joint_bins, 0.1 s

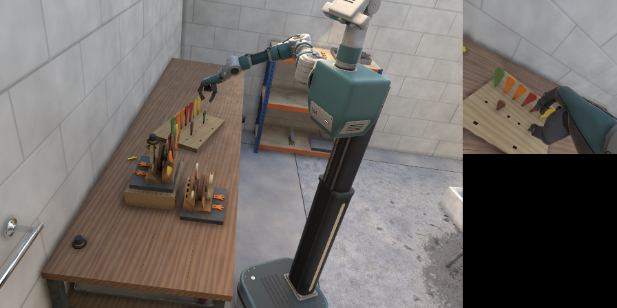R joints 91 119 -115 98 62 -31 38, 277 -654 206, 4 0 -100, 76 -65 3, 26, tips 15 26 124, 23 67 125, 6 67 126, -10 40 66, -21 39 60. Torso joints 861. Base. Camera 859 897 960, -37 -75 -54, -92 36 13

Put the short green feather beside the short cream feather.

126 121 119 111 144 142 116 70 128 128 128 128 128 128 128 128 128 128 128 128 128 128 128 128 128 128 128
